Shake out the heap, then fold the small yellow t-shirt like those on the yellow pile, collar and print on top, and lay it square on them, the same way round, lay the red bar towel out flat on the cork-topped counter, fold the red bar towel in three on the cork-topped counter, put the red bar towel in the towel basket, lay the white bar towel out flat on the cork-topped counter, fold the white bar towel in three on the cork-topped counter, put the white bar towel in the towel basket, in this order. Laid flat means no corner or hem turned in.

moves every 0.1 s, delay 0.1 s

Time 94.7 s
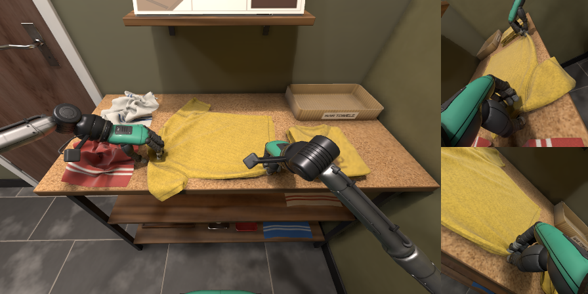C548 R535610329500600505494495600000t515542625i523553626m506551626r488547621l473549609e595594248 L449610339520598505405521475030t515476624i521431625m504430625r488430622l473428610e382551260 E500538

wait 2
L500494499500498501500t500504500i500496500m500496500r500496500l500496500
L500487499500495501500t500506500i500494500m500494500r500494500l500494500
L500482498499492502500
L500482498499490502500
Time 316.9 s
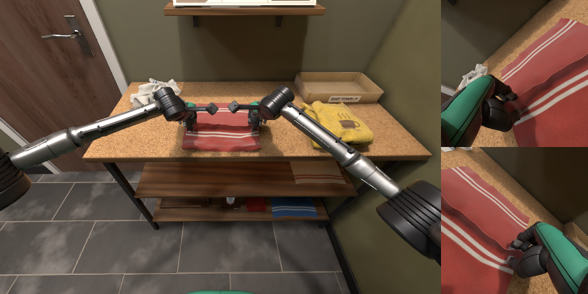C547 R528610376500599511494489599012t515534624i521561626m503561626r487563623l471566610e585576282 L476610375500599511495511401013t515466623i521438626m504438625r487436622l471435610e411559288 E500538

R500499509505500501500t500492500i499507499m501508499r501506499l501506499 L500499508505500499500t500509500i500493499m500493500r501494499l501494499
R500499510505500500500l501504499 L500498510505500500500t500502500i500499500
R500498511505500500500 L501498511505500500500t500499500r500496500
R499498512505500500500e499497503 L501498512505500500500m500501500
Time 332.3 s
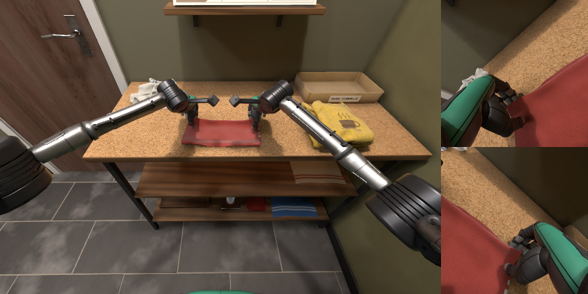C547 R529609384500599513494487599035t515521624i521571625m504572625r487569622l471570610e580576284 L476609385501599513495513401034t515478624i521428626m504429625r487432622l471429610e417560291 E500538

R500498509505500500500 L500498510505500500500
R500498511505500500500i500499500 L500499511505500499500
R499498511505500500500 L500499511505500499500
R500499511505500500500 L500498510505500500500
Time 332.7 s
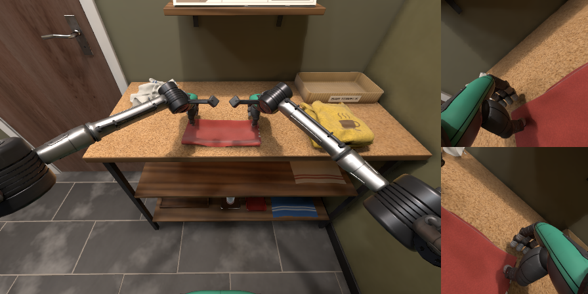C547 R529609388499598520494480598036t515521624i521572625m504572625r488573621l472575610e579576284 L476609390501598520495520402035t515478625i521428625m504428625r488427622l472425609e419561291 E500538

R500498510505500500500e499497502 L501498509505500500500
R501498508505500500500 L500498508505500500500
R501497506505500501500 L500498506505500500500
R500496503505500501500 L500496503505500500500
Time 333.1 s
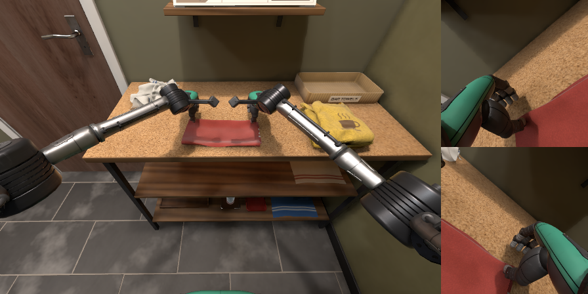C547 R529608392499596526494474596035t515521624i521571625m504572625r488573621l472575610e578575285 L476608394501596526495526404035t515478625i521428625m504428625r488427622l472425609e420561291 E500538

R500493502505501500500 L500493501505500500500
R500488500 L500488500
R500483497501500500500 L499483498
R500479490 L495477493
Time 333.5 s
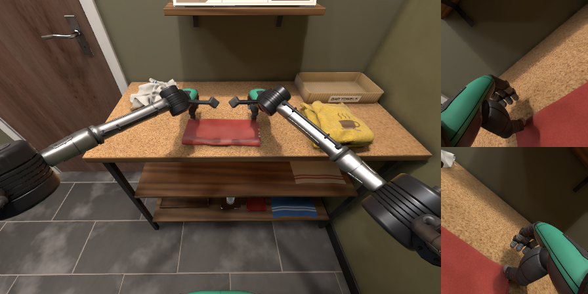C547 R529605394499595532495468595035t515521624i521571625m504572625r488573621l472575610e579576284 L477605395501595532495532405035t515478625i521428625m504428625r488427622l472425609e419561291 E500538

R500479481 L490474486
R500482471 L481474479e470489488
R499486466 L476477476e467489485
R500492477 L484486483500500499500e478493489
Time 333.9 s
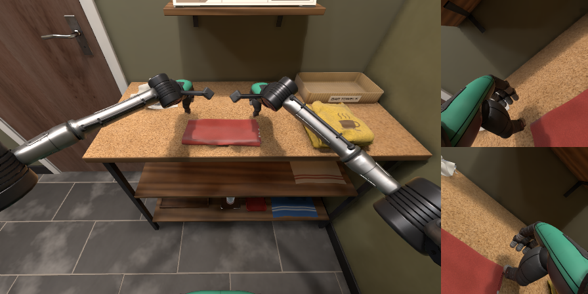C547 R529597386498594533495467594035t515522624i521571625m504572625r488573621l472575610e584576281 L472595389501594533495533406035t515478625i521428625m504428625r488427622l472425609e411558288 E500538

R500499492 L495496494
R500501500
L500501501
hold
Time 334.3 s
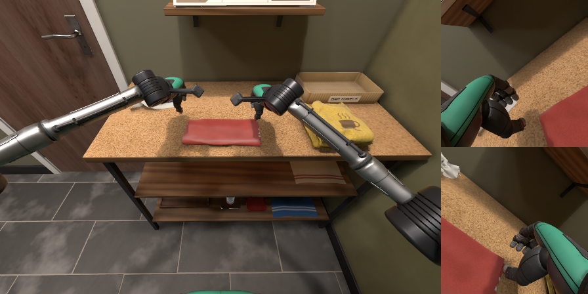C547 R529595380498595532495467594035t515522624i521571625m504572625r488573621l472575610e588577279 L468592385502594533496533406035t515478625i521428625m504428625r488427622l472425609e405556285 E500538

hold
hold
hold
hold
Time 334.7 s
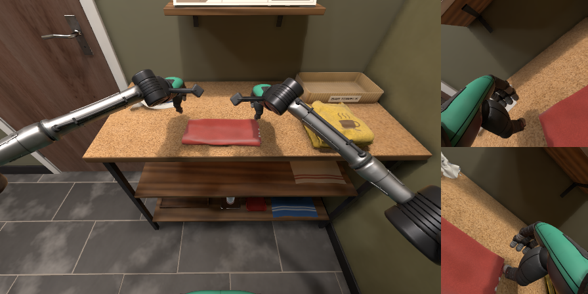C547 R529595380498595532495468594035t515522624i521571625m504572625r488573621l472575610e588577279 L468591385502594533496533406035t515478625i521428625m504428625r488427622l472425609e405556285 E500538

hold
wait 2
R495500494501500500500t500497500i500504500m500503500r500503500l501503500 L497498498
R490501488502500500500t500491500i500509500m500509500r500509500l501508500 L494496496500501500500
R485502483503500500500t500486500i500514500m500514500r500514500l500514500 L490494495
